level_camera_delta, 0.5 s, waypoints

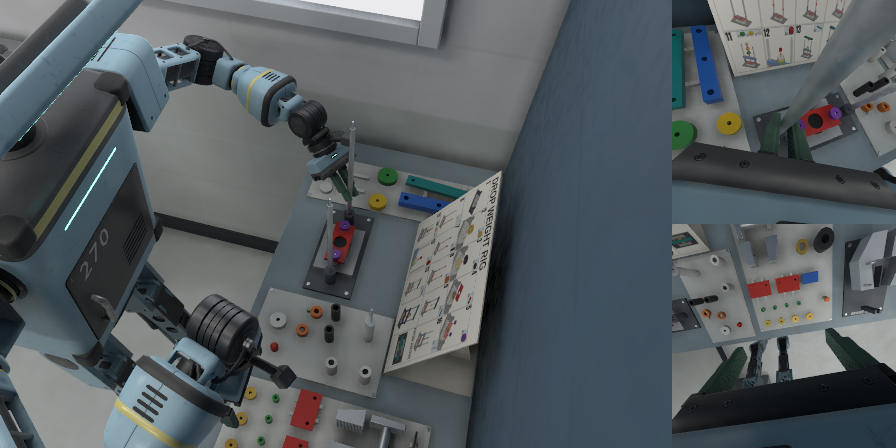R -142 870 307, 0 100 0, -22 0 -98, 110. L 41 1057 844, 49 72 -49, -71 0 -71, 11. Base. Camera 1182, 0 81 58, 100 -1 0

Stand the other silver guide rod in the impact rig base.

R500500500 L499513499500500500489 B500500500
